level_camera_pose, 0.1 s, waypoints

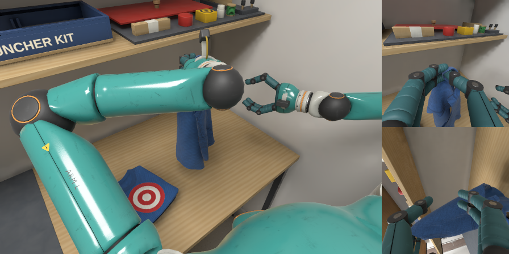R 197 380 626, -78 20 59, 11 98 -19, 48, tips 0 -33 145, 12 32 147, -12 32 147. L 17 253 559, -18 24 95, 98 0 18, 0, tips 0 4 146, 12 -2 146, -12 -6 147. Base. Camera 738, 2 65 76, 100 -3 0
R549595406422520559511598481048t500500500i500500500m500500500 L504563390482524595598500518000t500500500i500500500m500500500 B500500500

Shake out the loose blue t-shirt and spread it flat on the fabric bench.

R549601405416520551525597504048t500499500 L505563390483524596598501518000t500468478i500522487m500525486
